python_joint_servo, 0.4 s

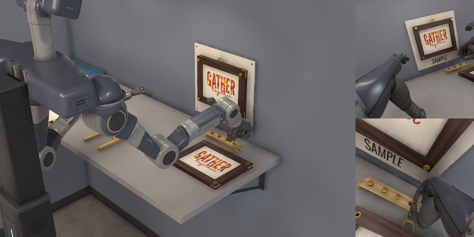R joints -3 48 9 51 7 -62 -3, 700 -164 959, 0 21 -98, 100 1 0, 2, tips 18 34 106, 19 58 108, 6 44 64, -10 41 57, -21 40 52. L joints 25 -4 -5 109 60 -51 -36, 508 181 1033, 52 -48 -70, -81 0 -59, 96, tips 15 36 106, 21 -129 107, 4 -130 108, -12 -131 104, -31 -125 83. Torso joints 688. Base. Camera -626 -1316 1964, 59 66 -46, 74 -68 -3
right.servo_j([-0.046, 0.846, 0.161, 0.884, 0.130, -1.090, -0.060])
right.gripper.move(0.002)
right.move_thumb(0.018, 0.034, 0.106)
right.move_index(0.019, 0.058, 0.108)
right.move_middle(0.006, 0.044, 0.064)
right.move_ring(-0.010, 0.041, 0.057)
right.move_little(-0.021, 0.040, 0.052)
left.servo_j([0.432, -0.064, -0.081, 1.895, 1.051, -0.883, -0.626])
left.gripper.move(0.096)
left.move_thumb(0.015, 0.036, 0.106)
left.move_index(0.021, -0.129, 0.107)
left.move_middle(0.004, -0.130, 0.108)
left.move_ring(-0.012, -0.131, 0.104)
left.move_little(-0.031, -0.125, 0.083)
torso.move(0.688)
base.move(0.000, 0.000, 0.000)

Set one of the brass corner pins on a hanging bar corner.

right.servo_j([0.068, 0.772, 0.193, 1.100, 0.200, -1.252, -0.189])
right.gripper.move(0.000)
right.move_thumb(0.018, 0.039, 0.104)
right.move_index(0.020, 0.052, 0.105)
right.move_ring(-0.010, 0.043, 0.056)
right.move_little(-0.021, 0.041, 0.051)
left.move_thumb(0.015, 0.037, 0.105)
left.move_index(0.021, -0.130, 0.107)
left.move_little(-0.030, -0.124, 0.084)
